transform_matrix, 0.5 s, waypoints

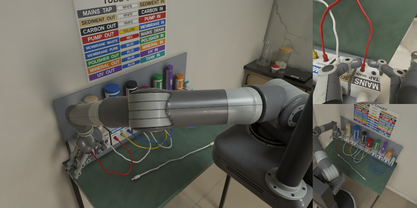R 614 377 952, 16 -14 -98, -18 97 -17, 13, tips 0 -19 157, 30 124 157, 0 17 160, -30 121 160. Base. Camera -139 623 1715, 65 -53 -55, -63 -78 0
matrix: -0.971 -0.182 0.155 0.614 -0.203 0.969 -0.139 0.377 -0.125 -0.166 -0.978 0.952; gripper: 0.013; thumb: 0.000 -0.019 0.157; index: 0.030 0.124 0.157; middle: 0.000 0.017 0.160; ring: -0.030 0.121 0.160
base: 0.000 0.000 0.000

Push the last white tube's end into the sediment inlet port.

matrix: -0.793 -0.599 0.112 0.539 -0.605 0.796 -0.024 0.332 -0.075 -0.086 -0.993 0.971; ring: -0.030 0.126 0.157
base: 0.000 0.000 -0.001
